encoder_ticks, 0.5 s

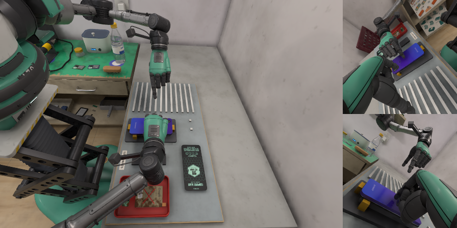R joints 28 31 -36 99 106 -57 -74, 422 25 61, -1 64 -77, 1 77 64, 0, tips 21 44 80, 18 47 124, 6 44 74, -10 40 66, -22 39 60. L joints 59 63 -52 113 101 -72 -48, 432 162 131, 1 0 -100, -2 100 0, 70, tips 15 12 123, 15 -102 125, 6 -43 74, -10 -40 66, -22 -39 59. Torso joints 219. Base. Camera 457 -335 538, 6 65 -75, 100 -2 6
2362,2401,1636,3172,3258,1398,1207,0,21,44,80,18,47,124,6,44,74,-10,40,66,-22,39,60,2723,2760,1452,3329,3203,1233,1497,70,15,12,123,15,-102,125,6,-43,74,-10,-40,66,-22,-39,59,219,0,0,2048

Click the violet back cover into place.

2362,2399,1622,3145,3273,1403,1174,0,22,44,81,18,48,125,6,43,74,-10,40,66,-22,39,60,2723,2758,1452,3326,3203,1232,1495,70,15,12,123,15,-105,124,6,-43,74,-10,-41,65,-21,-39,59,218,0,0,2048
